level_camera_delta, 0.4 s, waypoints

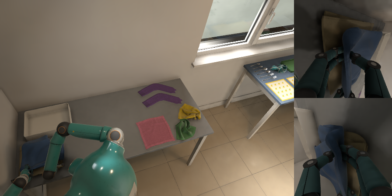R -577 1507 628, -21 73 64, 25 68 -69, 4, tips 0 -23 144, 12 -3 145, -12 -2 145. L -735 1510 564, -22 75 63, -24 -67 71, 2, tips 0 19 144, 12 -2 145, -12 0 146. Base. Camera 1567, 5 76 65, 100 -7 0

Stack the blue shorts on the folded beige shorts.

R503499492500500500496t500527488i500481488m500482489 L502500490500500500498t500472486i500520488m500522486 B500500500
